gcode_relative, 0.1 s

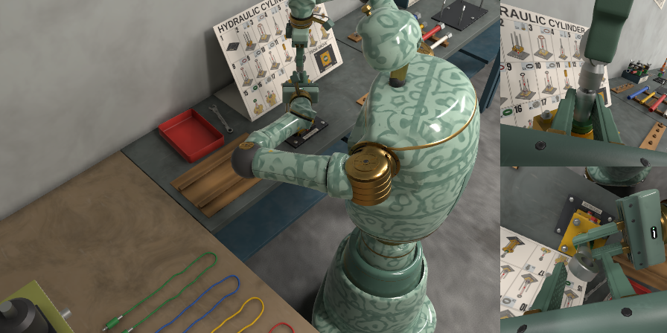R 407 -239 300, -1 0 -100, -27 96 0, 46. L 407 -240 229, 36 -93 -4, -93 -36 0, 22. Base. Camera -29 1064 1271, 30 -61 -73, -92 -40 -4

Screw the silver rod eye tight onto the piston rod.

T1 G91 G1 X0.0 Y0.0 Z0.0 A0.2 B-0.1 C12.2 S45.9
T2 G91 G1 X0.0 Y0.0 Z0.0 A0.0 B0.0 C0.0 S0.0
